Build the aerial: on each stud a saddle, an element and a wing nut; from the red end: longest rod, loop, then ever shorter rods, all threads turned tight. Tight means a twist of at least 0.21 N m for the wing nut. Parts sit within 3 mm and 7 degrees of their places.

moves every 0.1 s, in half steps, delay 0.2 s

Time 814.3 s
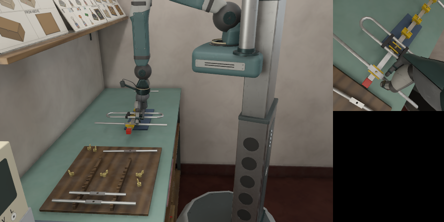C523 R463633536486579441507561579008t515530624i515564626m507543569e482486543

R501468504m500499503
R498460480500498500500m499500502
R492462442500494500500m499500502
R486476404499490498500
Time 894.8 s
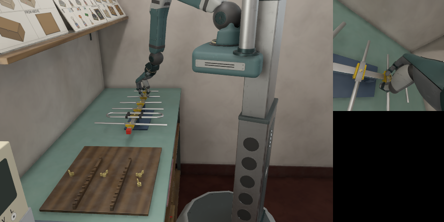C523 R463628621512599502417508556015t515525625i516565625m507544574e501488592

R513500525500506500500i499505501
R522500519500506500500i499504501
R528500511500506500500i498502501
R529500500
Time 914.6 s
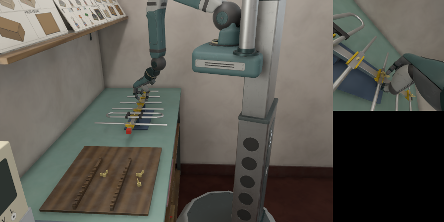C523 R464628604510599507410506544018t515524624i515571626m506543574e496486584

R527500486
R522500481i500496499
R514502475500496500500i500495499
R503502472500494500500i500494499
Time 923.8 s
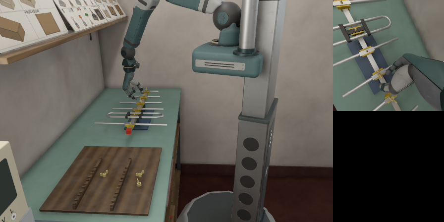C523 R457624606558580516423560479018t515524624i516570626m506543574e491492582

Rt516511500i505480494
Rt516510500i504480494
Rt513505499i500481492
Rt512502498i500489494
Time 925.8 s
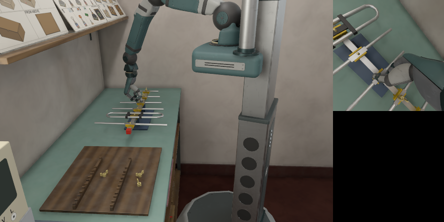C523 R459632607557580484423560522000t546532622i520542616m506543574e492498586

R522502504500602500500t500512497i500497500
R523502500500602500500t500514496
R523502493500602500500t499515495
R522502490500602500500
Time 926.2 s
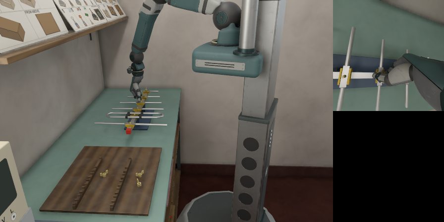C523 R462632607536580452451560564000t547534622i520541617m506543574e495496590

R518502489499592498500
R513502488499580498500t498501501i500500498
R509504487499564498500t496502501i499499497
R507502488500548500500t500506499i500498496
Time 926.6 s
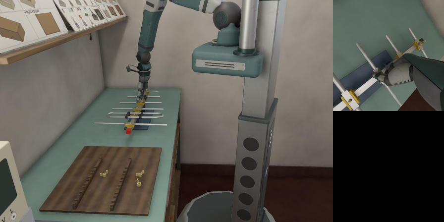C523 R465632605500580440500560580000t547531622i521542617m506543574e497492590

R504502491500528500500t500513497i500496497
Rt500518494i500494497
Rt498524492i497490497
hold
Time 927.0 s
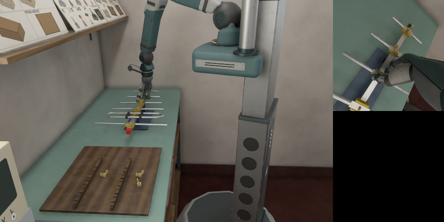C523 R465632604485580442518560578000t546528623i521544616m506543574e498491590

R499500498499492498500t487508501i499511507
R492492502499454498500t471513500i495519508m500500499
R486482508499416498500t473518498i496515506m500500497
R487462512500414500500t481499500i496512505m500500501
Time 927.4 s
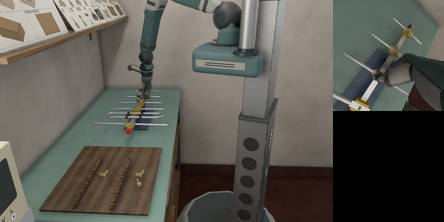C523 R465631604493580440509560580000t533533625i520551621m506543574e497491590

R492452502500434500500t487496500
R500464463503454503500t488491500i499502501m500500502
R500486419507466509500t497496500
R501500385507468510500t501499500
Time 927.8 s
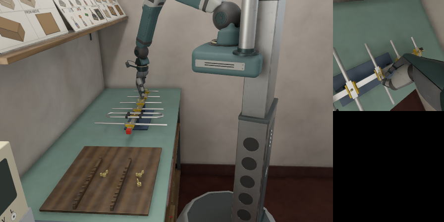C523 R464623603521581445470559575005t514533624i516562626m506543574e498486587

R503502372508466512500
R506504365508464514500
R504504366506462515500
R503504364506460515500
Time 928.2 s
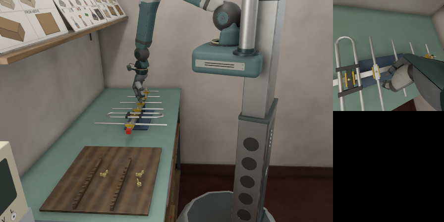C523 R464624579526586455448551568005t514532624i516561625m506543574e493480573

R503504362506458515500
R503504362504458515500
R502504360504456515500
R504504360502456516500
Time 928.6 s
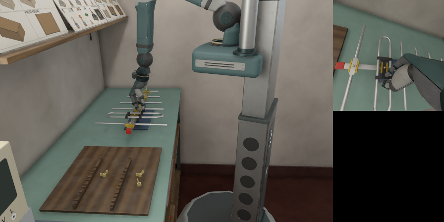C523 R465625553528590467425542551005t515532624i516561625m506543574e488479555

R505504357500454516500
R504506360500456516500
R504506358499456517500
R505506357498456515500
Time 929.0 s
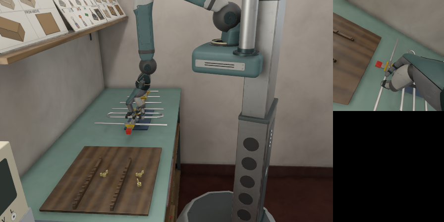C523 R465626526526594478408531525005t515532624i516561625m506543574e486480534

R508504359496458516500
R508504359496458516500
R507506361494460516500
R506506359494462516500
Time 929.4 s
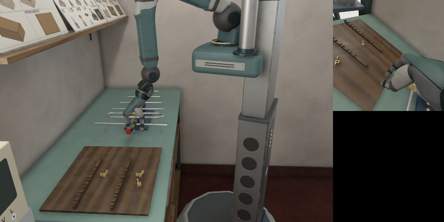C523 R466627496521597485402520491005t515532624i516561625m506543574e488483514

R508508360492464517500
R508510360492466517500
R510516364492470515500
R507520377491474513500
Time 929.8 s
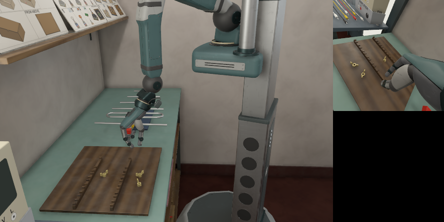C523 R467629472514598486405509469005t515532624i516561625m506543574e494488497

R506526396493478510500
R505532430494486508500
R504536462497492505500
R502524485
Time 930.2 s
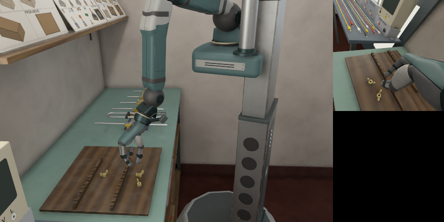C523 R467634451509598484411501455005t515532624i516561625m506543574e499496487

R501510496
hold
hold
R502508501
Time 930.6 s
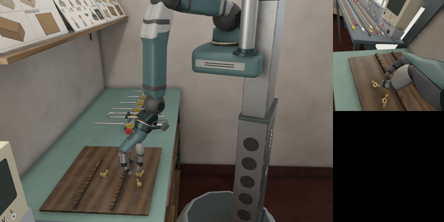C523 R468637449509598483412500453005t515532624i516561625m506543574e498499485

R505520503
R508532506
R510538506500500500500
R507536504
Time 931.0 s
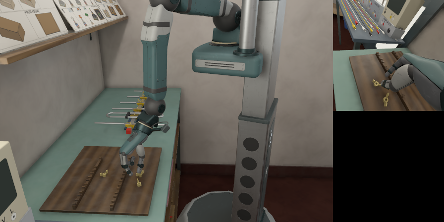C523 R468641450509598483412500453005t515532624i516561625m506543574e498503485

R505530503
R502522501
R500512500
hold
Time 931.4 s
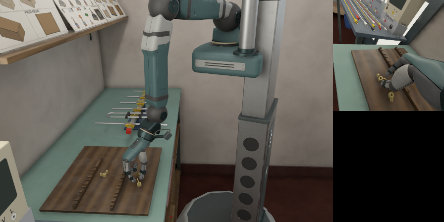C523 R470647450509598483412500453005t515532624i516561625m506543574e497509484

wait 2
Rt500505500i500496500
hold
Rt500505500i500496500
Rt500505500i500495500
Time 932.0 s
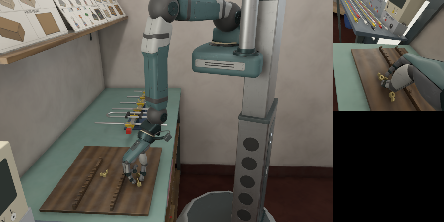C523 R470647450509598483412500453001t515535624i516558625m506543574e497509484

Rt500504500
Rt500505500i500495500
R500494500t501502499i501497499
R500484500t501507497i501493497m500500498
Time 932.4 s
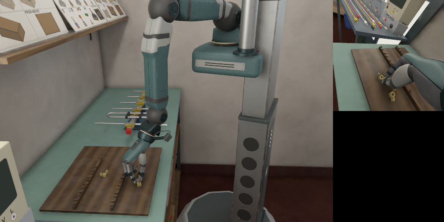C523 R470647450509598483412500453000t515539625i516555626m506543574e497509484

R500462500t501511495i502488495m500500497
R500436500t501513495i502488495m500500497
R498422521500504500500i502488495m500500497
R496422561500512500500m500500497
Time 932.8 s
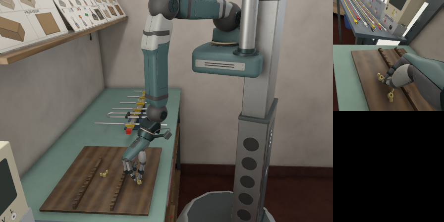C523 R469640450509598483412500453000t515541624i516554625m506543572e498502485

R492438598500520500500m500500497
R491462623500524500500m500500497
R490480636502528499500
R488490641502532499500m500500497
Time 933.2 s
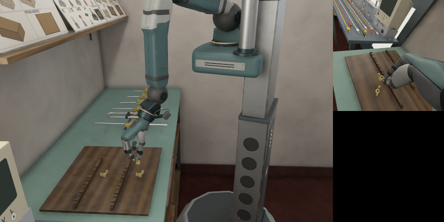C523 R468628464507598482408499462000t515541624i516553625m506544569e496489495

R486494643500534500500
R489496644500536500500m500500497
R489496646500538500500
R487496645502540499500
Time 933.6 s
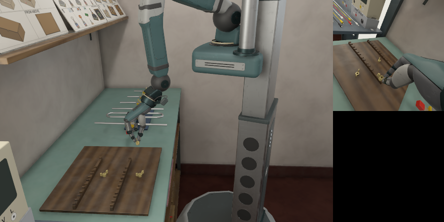C523 R466625495502598480401500487000t515541624i516553625m506544565e488487511

R487496647502540499500t502512496m500501498
R487498647502540499500
R487498647502542501500
R487496647501542502500
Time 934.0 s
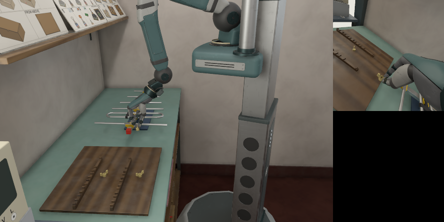C523 R464624523497598481401500514000t515541624i516553625m506545563e483486532

R488496649502542499500
R490498648502542499500
R490498648502540499500
R491500646502538499500
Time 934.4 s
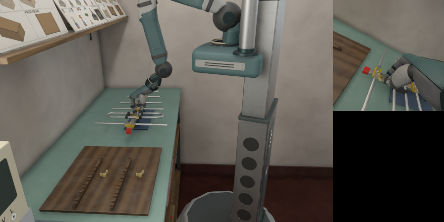C523 R462624548492598482408500539000t515541624i516553625m506545563e484485554

R492502633502532499500
R494506610502526501500
R498508580502518501500
R500512546502510499500
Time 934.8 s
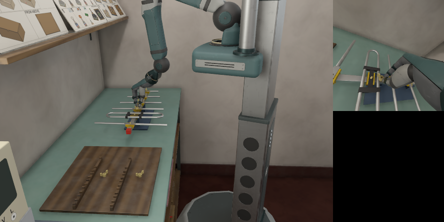C523 R460624577488598485421500562000t515541624i516553625m506545563e489485571

R502510522
hold
hold
R501500502
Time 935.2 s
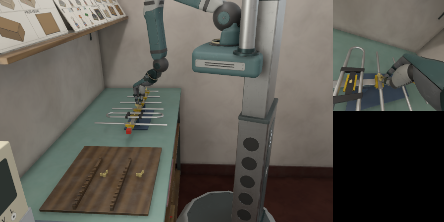C523 R460626583487598486424500565000t515541624i516553625m506545563e490486575

hold
R500502500501500504500
R502506499502502508500
R502508499505502509500
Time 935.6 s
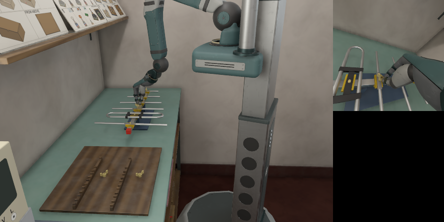C523 R460626583486598486424499565000t515541624i516553625m506545563e490487575

R502508501
R501506502
R498504501500500500500
R498502499
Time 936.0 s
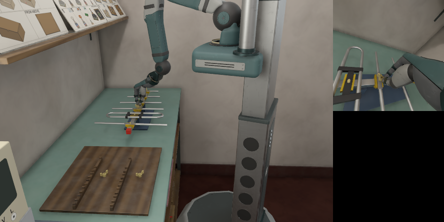C523 R460627583482598488425494566000t515541624i516553625m506545563e489490576

R499500496
R501500496
R504500499
R504502501
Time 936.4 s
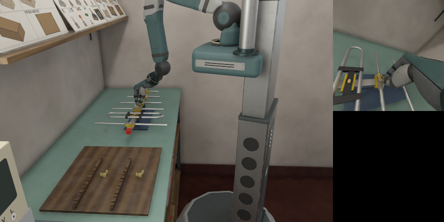C523 R460627583482598488425495565000t515541624i516553625m506545563e489490575

hold
R499502502
R498502501
hold
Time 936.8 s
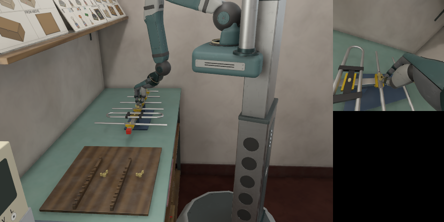C523 R460628583482598488425494565000t515541624i516553625m506545563e489490576

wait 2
R500498500
hold
Rt501506498i501494498
Rt500501500i500501500
Rt500498500i500502500
Rt500496500i499504500
Rt500489500i499510500m500500502
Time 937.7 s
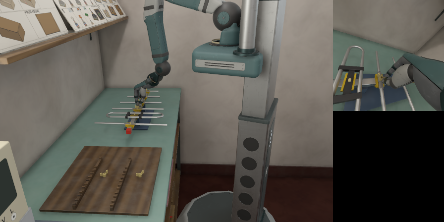C523 R460628583482598488425495565000t515539624i516555625m506545563e489491576

Rt500486500i499514500m500497504
Ri499511500m500499507
Rm500500504
Rm500500503
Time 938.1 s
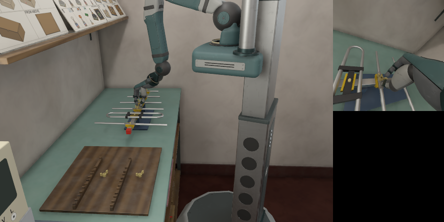C523 R460628583482598488425495565014t515526624i515568625m506543567e489491576

Rm500500502
R501500496506488492500m500500502
R506502490516466477500m500500502
R512500490526450466500m500500502
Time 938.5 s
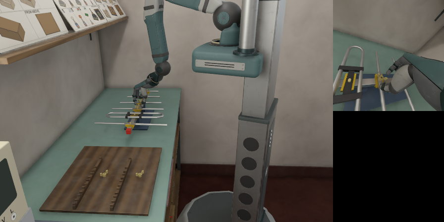C523 R460628583483598488424495565017t515524624i515570625m506543570e489490575

R520498496527444463500m500500502
R525496499521456471500m500500502
R525498493510476485500m500500502
R522500483m500501502
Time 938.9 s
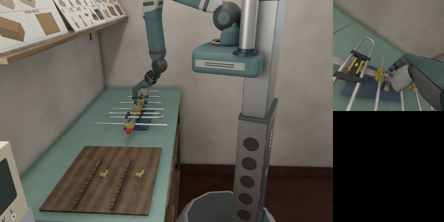C523 R464628582507600503407505536018t515524624i515571625m506543572e490485573

R516500475499496498500i501496500
R507500473500494500500i501495499
R496500472500492500500i501494499
R487500475500492500500i501493499
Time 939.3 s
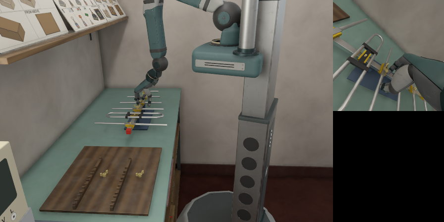C523 R468628579511599506404508528019t515524624i514573626m506543574e490485572

R478500479500494500500
R470502488500496500500
R468502499i501501501
R471500508i501504501
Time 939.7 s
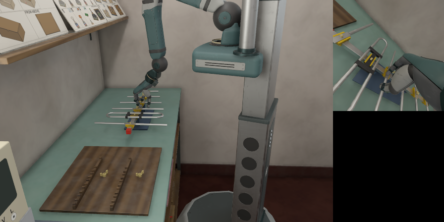C523 R464628575510599507403508524015t515524624i515564624m506544574e488485568

R476500517500502500500i500505501
R484500523500504500500i499506501
R496502528500506500500i499506501
R506500527500508500500i499506501
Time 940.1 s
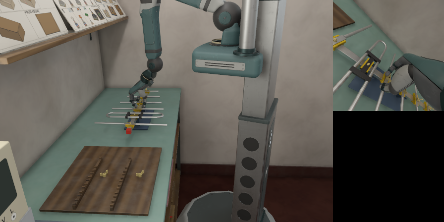C523 R460628577510599507403509524015t515524624i516565625m506544574e488485569

R515500525500508500500i498506501
R522500519500508500500
R528500511
R529500500
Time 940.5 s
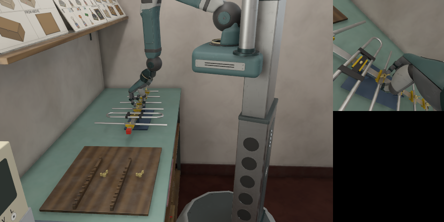C523 R462628582511599506405509529019t515524624i515573626m506544574e490485572

R529500492i500497499
R524502483500498500500i500495499
R516502477500496500500i500493499
R507502473500494500500i501492499
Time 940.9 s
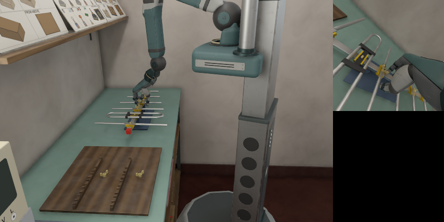C523 R467628581511599506405508530020t515524624i514575626m506544574e490485573

R496500472500492500500i501492499
R486500473500492500500i501493499
R478500479500492500500i502494499
R472502489
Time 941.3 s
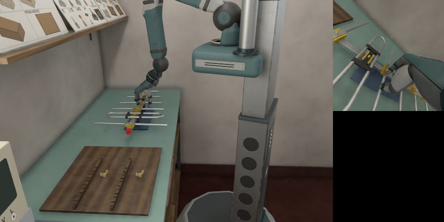C523 R467628577510599506404508526017t515524624i514569625m506544574e489485570

R468502499
R471500508i500504501
R478500517500502500500i499505501
R486500525500504500500i499506501
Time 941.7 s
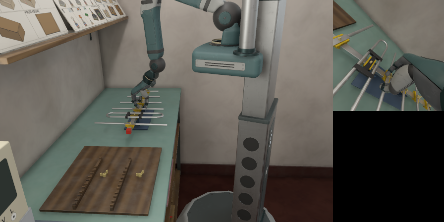C523 R461628576510599507403508523014t515524624i516563624m506544574e488485568

R496502528500506500500i499507501
R506500527500508500500
R515500525500508500500i498506501
R524500518500506500500
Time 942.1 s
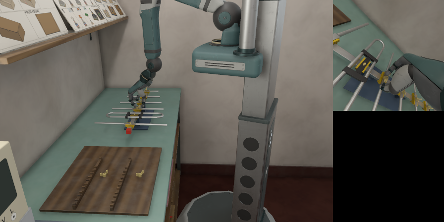C523 R460628580510599506404508526017t515524624i516568625m506544574e489485571

R529500508500504500500
R529500500
R526500490i500497500
R520502488i500495500
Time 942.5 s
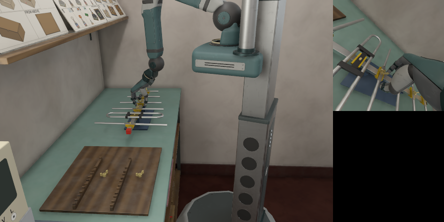C523 R465628582510599506405508530020t515524624i514575626m506544574e490485573

Ri500493500
R505500496i501492499
Ri501492499
hold
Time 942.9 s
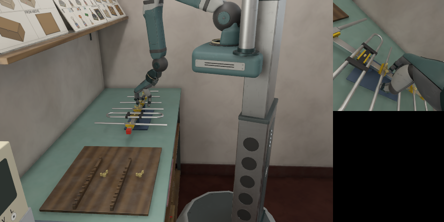C523 R467628581510599506405508530020t515524624i514573626m506544574e490485573

R499500498i501494499
hold
Ri501496499
Ri501498499
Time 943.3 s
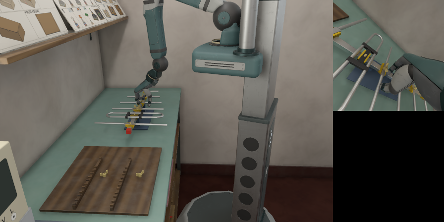C523 R467628581510599506405508530017t515524624i515568625m506544574e490485573

R501500496500498500500
R504500486500496500500i501499500
R504500478500494500500i501500500
R499500475500494500500i500501500
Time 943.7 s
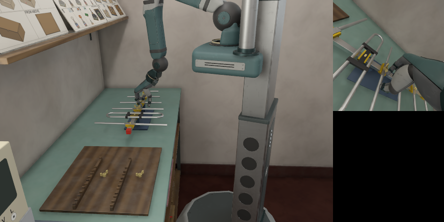C523 R467628580510599506405508530016t515524624i515566625m506544574e490485572

R489500476500492500500
R480502481499492498500
R473502487499494498500i500502501
R470502496i500503501
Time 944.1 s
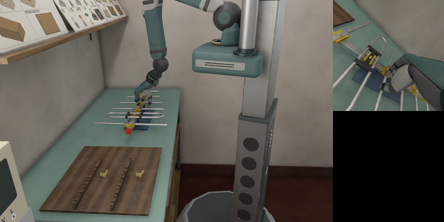C523 R467628576510599507404508525016t515524624i515566624m506544574e488485569

R470500504i500504501
R475500513i500505501
R481500520500504500500i500506501
R491500526501506502500
